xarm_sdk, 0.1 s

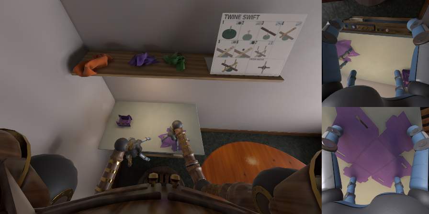R 474 -102 817, 0 0 -100, -25 97 0, 195, tips 0 -110 179, 110 0 179, 0 110 179, -110 0 179. L 328 188 943, 19 -19 -96, -69 68 -26, 195, tips 0 110 179, 110 0 179, 0 -110 179, -110 0 179. Base. Camera 104 5 1850, 58 3 -81, 5 -100 0
right.set_servo_cartesian([473.9, -102.1, 817.5, -179.9, 0.0, -165.2])
right.set_gripper_position(850)
right.move_thumb(0.0, -110.2, 178.7)
right.move_index(109.8, -0.2, 178.8)
right.move_middle(-0.1, 109.7, 179.1)
right.move_ring(-110.1, -0.5, 179.0)
left.set_servo_cartesian([328.0, 187.9, 942.5, -164.8, -0.1, -134.5])
left.set_gripper_position(850)
left.move_thumb(0.0, 109.7, 178.8)
left.move_index(109.8, 0.0, 178.8)
left.move_middle(0.0, -109.8, 178.8)
left.move_ring(-109.8, 0.0, 178.8)
base.move(0.0, 0.0, 0.0)

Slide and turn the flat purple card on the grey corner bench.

right.set_servo_cartesian([483.9, -70.7, 815.7, -179.9, -0.1, -156.5])
right.move_thumb(0.0, -109.6, 178.9)
right.move_index(109.4, 0.0, 179.0)
right.move_middle(-0.2, 110.5, 178.9)
right.move_ring(-110.6, 0.0, 178.9)
left.set_servo_cartesian([328.1, 188.2, 943.0, -164.8, -0.1, -134.6])
base.move(0.1, 0.0, 0.0)
